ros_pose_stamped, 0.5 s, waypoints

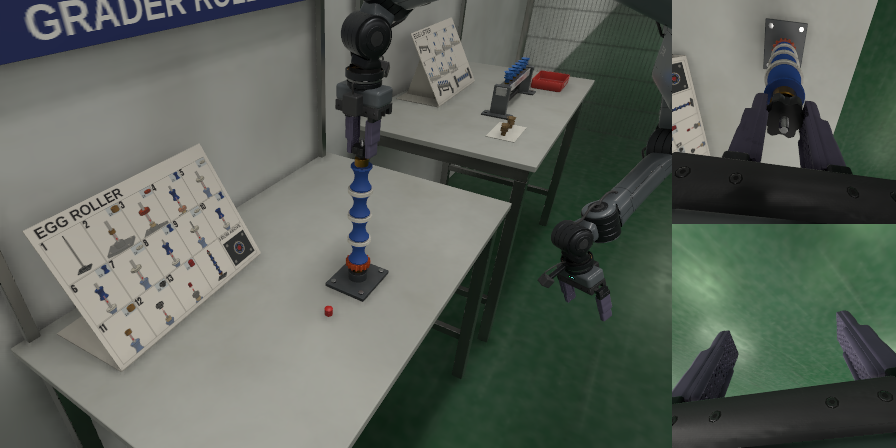R 84 63 640, -40 -8 -91, 69 -69 -24, 94. L 607 300 1071, 0 0 -100, -96 27 0, 32. Base. Camera 337 1112 1450, 31 -78 -55, -93 -37 0
right_pose: {position: {x: 0.0840, y: 0.0625, z: 0.6399}, orientation: {x: -0.896, y: -0.393, z: 0.202, w: 0.045}}
right_gripper: {position: 0.0940}
left_pose: {position: {x: 0.6067, y: 0.3002, z: 1.0708}, orientation: {x: -0.605, y: 0.796, z: 0.000, w: 0.001}}
left_gripper: {position: 0.0318}
base: {forward: 0.0000, left: 0.0000, turn_left: 0.000}

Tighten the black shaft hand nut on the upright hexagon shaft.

right_pose: {position: {x: 0.0842, y: 0.0624, z: 0.6399}, orientation: {x: -0.896, y: -0.393, z: 0.202, w: 0.045}}
left_pose: {position: {x: 0.6070, y: 0.2993, z: 1.0728}, orientation: {x: -0.605, y: 0.796, z: 0.000, w: 0.001}}
left_gripper: {position: 0.0468}
